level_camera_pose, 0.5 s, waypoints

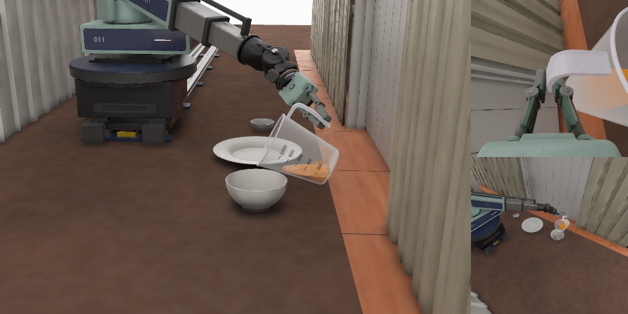R 195 330 1218, 40 40 -83, -63 77 7, 11. Base. Camera 554, 0 33 95, 100 0 0
R549582555540540417437577507011 B500500500

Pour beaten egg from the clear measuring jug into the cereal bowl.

R544581555544533417449586506000
